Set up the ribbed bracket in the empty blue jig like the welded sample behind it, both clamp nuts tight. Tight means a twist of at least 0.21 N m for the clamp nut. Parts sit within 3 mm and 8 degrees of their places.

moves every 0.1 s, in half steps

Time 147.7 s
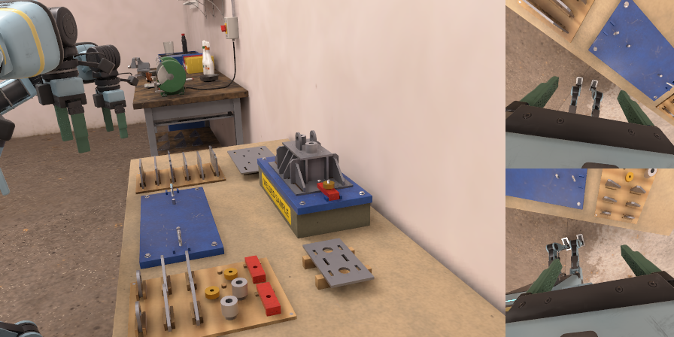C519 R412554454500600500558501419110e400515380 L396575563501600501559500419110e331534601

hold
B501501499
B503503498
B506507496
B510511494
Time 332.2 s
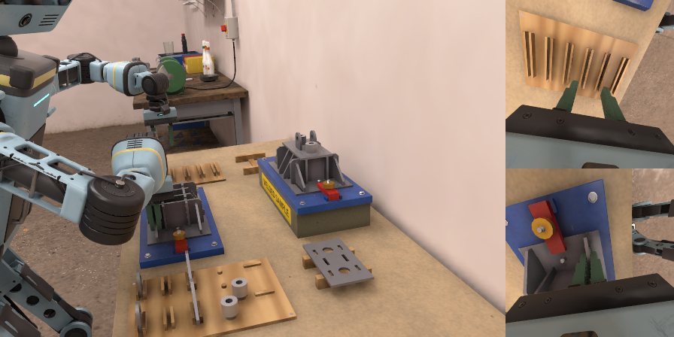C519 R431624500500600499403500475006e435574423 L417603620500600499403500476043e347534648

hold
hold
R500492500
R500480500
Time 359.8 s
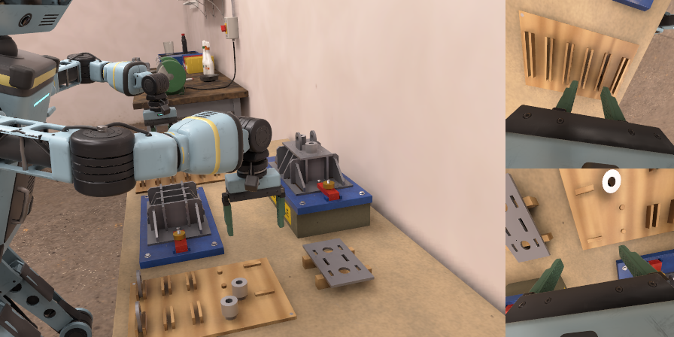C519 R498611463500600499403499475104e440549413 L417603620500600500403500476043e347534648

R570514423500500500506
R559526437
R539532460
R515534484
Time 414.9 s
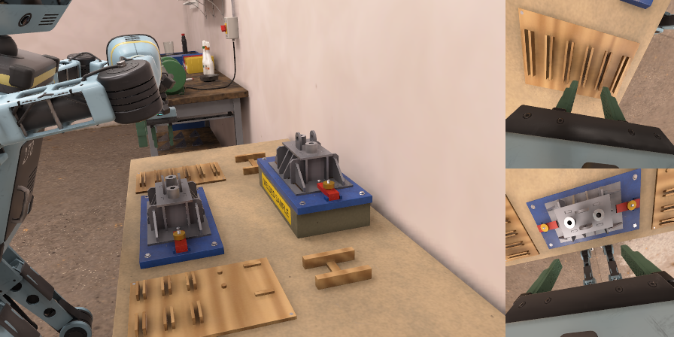C519 R426571523500600500524500403110e445528448 L416603621500600500403500476043e346534649

hold
hold
hold
hold
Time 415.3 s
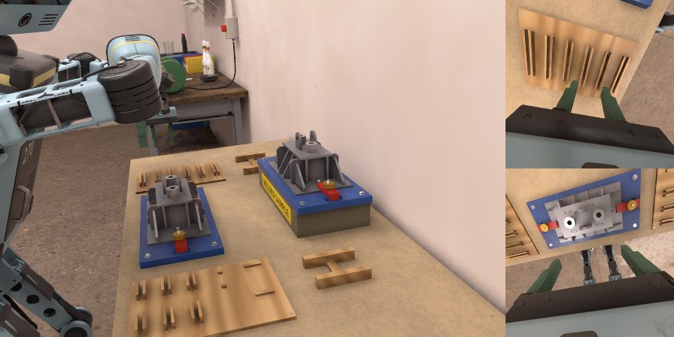C519 R426571523500600500524500403110e445528448 L416603621500600500403500476043e346534649

hold
hold
hold
hold
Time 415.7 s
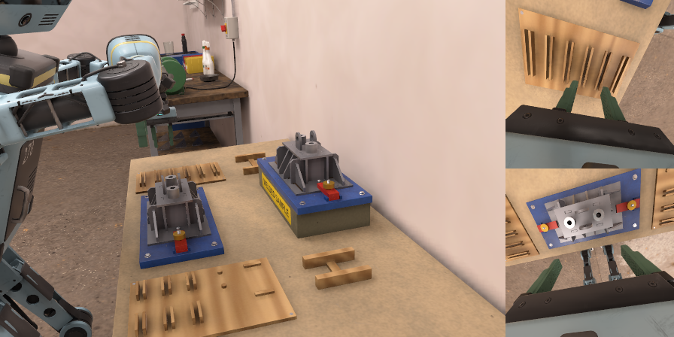C519 R426571523500600500523500403110e445528448 L416603621500600500403500476043e346534649

done
